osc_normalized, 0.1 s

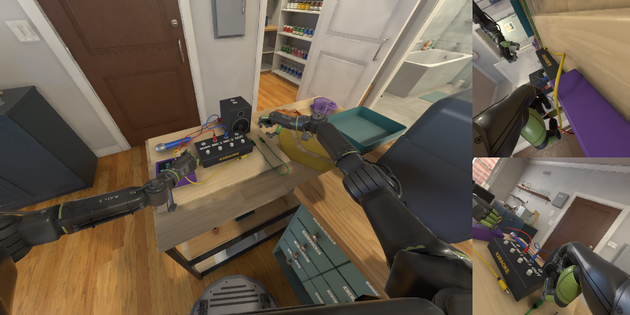R 676 -172 150, 26 58 -77, 41 65 64, 16, tips 17 25 106, 17 69 108, 6 43 74, -10 40 66, -21 39 60. L 582 175 99, 90 34 -28, -35 94 3, 11, tips 18 -29 107, 18 -65 108, 6 -43 74, -10 -40 66, -21 -39 59. Base. Camera 104 -7 577, 70 -6 -72, -8 -100 0

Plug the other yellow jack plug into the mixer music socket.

[0.000, 0.000, 0.000, 0.000, 0.000, 0.000, 0.67, 0.000, 0.000, 0.000, 0.000, 0.000, 0.000, 0.000, 0.000, 0.000, 0.000, 0.000, 0.000, 0.000, 0.000, 0.000, -0.034, -0.013, 0.006, 0.000, 0.000, 0.000, 0.28, -0.003, 0.044, 0.041, -0.007, -0.062, 0.053, 0.000, 0.000, 0.000, 0.000, 0.000, 0.000, 0.000, 0.000, 0.000, 0.000, 0.000, 0.000]
